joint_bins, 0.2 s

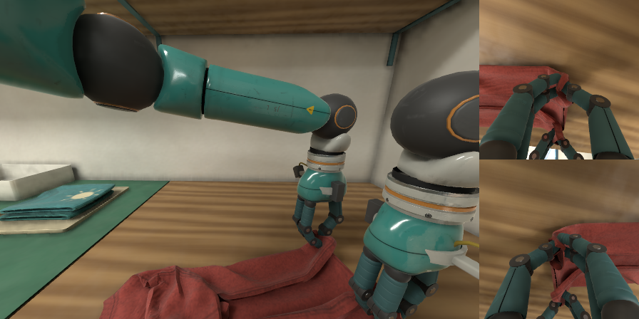R joints 97 48 -100 112 86 -65 -36, 391 -105 54, 1 -2 -100, -50 87 -2, 0, tips 0 -7 145, 12 5 146, -12 6 146. L joints 90 19 -79 66 -96 79 4, 508 -37 56, 3 -2 -100, 49 -87 3, 0, tips 0 9 145, 12 -5 147, -12 -4 145. Torso joints 481. Base. Head 18 14. Camera 197 28 287, 92 29 -25, 30 -95 0

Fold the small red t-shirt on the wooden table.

135 123 131 132 130 120 139 0 128 128 128 128 128 128 128 128 128 128 143 130 152 126 126 138 0 128 128 128 128 128 128 128 128 128 128 128 128 128 128 128
